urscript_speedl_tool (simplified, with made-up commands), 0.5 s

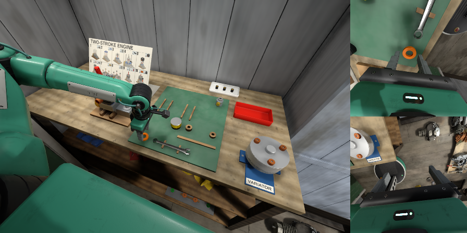R 520 294 82, 0 100 0, 93 0 -37, 110. L -140 503 379, -12 99 3, -26 0 -97, 50. Base. Head 22 46. Camera 547, 0 73 69, 100 0 0

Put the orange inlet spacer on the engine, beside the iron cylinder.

right: speedl(in_tool([-0.001, -0.001, 0.000, 0.00, 0.00, 0.00]), a=5)
right: rq_move(0)
left: speedl(in_tool([0.002, 0.001, 0.035, -0.01, 0.01, 0.00]), a=5)
left: rq_move(138)
set_base([0.000, 0.000, 0.000])
set_head([0.00, 0.00])
